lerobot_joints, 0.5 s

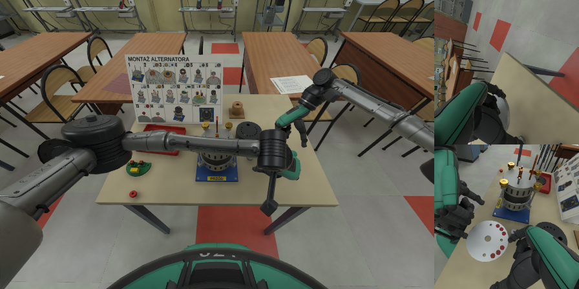R joints 65 48 -65 74 103 -94 -48, 446 -249 934, -46 -17 -87, 13 96 -25, 60, tips 14 -4 124, 15 98 125, 6 44 74, -10 40 66, -21 39 59. L joints 71 7 -90 107 44 -69 -3, 340 -169 933, 45 16 -88, 8 97 22, 59, tips 15 4 125, 15 -97 125, 7 -43 74, -10 -41 66, -22 -40 59. Torso joints 314. Base. Head 0 48. Camera 104 0 1364, 63 0 -78, 0 -100 0
{"right_j1.pos": 65.1, "right_j2.pos": 47.9, "right_j3.pos": -65.0, "right_j4.pos": 74.1, "right_j5.pos": 102.9, "right_j6.pos": -94.1, "right_j7.pos": -47.7, "right_grip.pos": 62, "right_thumb_x.pos": 14.5, "right_thumb_y.pos": -3.7, "right_thumb_z.pos": 124.4, "right_index_x.pos": 15.0, "right_index_y.pos": 98.2, "right_index_z.pos": 125.3, "right_middle_x.pos": 6.0, "right_middle_y.pos": 43.7, "right_middle_z.pos": 74.2, "right_ring_x.pos": -9.6, "right_ring_y.pos": 40.1, "right_ring_z.pos": 66.0, "right_little_x.pos": -21.0, "right_little_y.pos": 38.7, "right_little_z.pos": 59.3, "left_j1.pos": 71.3, "left_j2.pos": 7.1, "left_j3.pos": -90.4, "left_j4.pos": 106.7, "left_j5.pos": 44.2, "left_j6.pos": -69.1, "left_j7.pos": -3.3, "left_grip.pos": 61, "left_thumb_x.pos": 15.1, "left_thumb_y.pos": 3.7, "left_thumb_z.pos": 124.5, "left_index_x.pos": 15.4, "left_index_y.pos": -97.2, "left_index_z.pos": 125.4, "left_middle_x.pos": 6.6, "left_middle_y.pos": -43.1, "left_middle_z.pos": 74.3, "left_ring_x.pos": -9.8, "left_ring_y.pos": -40.7, "left_ring_z.pos": 66.2, "left_little_x.pos": -21.7, "left_little_y.pos": -39.6, "left_little_z.pos": 59.2, "t1.pos": 314.4, "forward.pos": 0.0, "left.pos": 0.0, "turn_left.pos": 0.0, "pan.pos": -0.1, "tilt.pos": 47.9}

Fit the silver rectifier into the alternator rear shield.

{"right_j1.pos": 71.6, "right_j2.pos": 48.2, "right_j3.pos": -61.9, "right_j4.pos": 80.4, "right_j5.pos": 105.7, "right_j6.pos": -99.4, "right_j7.pos": -33.1, "right_grip.pos": 59, "right_thumb_x.pos": 14.6, "right_thumb_y.pos": -3.0, "right_thumb_z.pos": 124.4, "right_index_x.pos": 18.9, "right_index_y.pos": 91.1, "right_index_z.pos": 127.2, "right_middle_x.pos": 6.0, "right_middle_y.pos": 43.7, "right_middle_z.pos": 74.3, "right_ring_x.pos": -9.6, "right_ring_y.pos": 40.1, "right_ring_z.pos": 65.8, "right_little_x.pos": -20.7, "right_little_y.pos": 38.6, "right_little_z.pos": 59.3, "left_j1.pos": 78.5, "left_j2.pos": 15.6, "left_j3.pos": -81.4, "left_j4.pos": 114.8, "left_j5.pos": 58.1, "left_j6.pos": -71.7, "left_j7.pos": -11.7, "left_grip.pos": 58, "left_thumb_x.pos": 15.3, "left_thumb_y.pos": 2.8, "left_thumb_z.pos": 124.5, "left_index_x.pos": 11.2, "left_index_y.pos": -91.9, "left_index_z.pos": 125.7, "left_middle_x.pos": 6.6, "left_middle_y.pos": -43.1, "left_middle_z.pos": 74.4, "left_ring_x.pos": -9.8, "left_ring_y.pos": -40.7, "left_ring_z.pos": 65.7, "left_little_x.pos": -21.6, "left_little_y.pos": -39.6, "left_little_z.pos": 59.3, "t1.pos": 314.8, "forward.pos": 0.0, "left.pos": -0.1, "turn_left.pos": 0.0, "pan.pos": -0.1, "tilt.pos": 47.9}
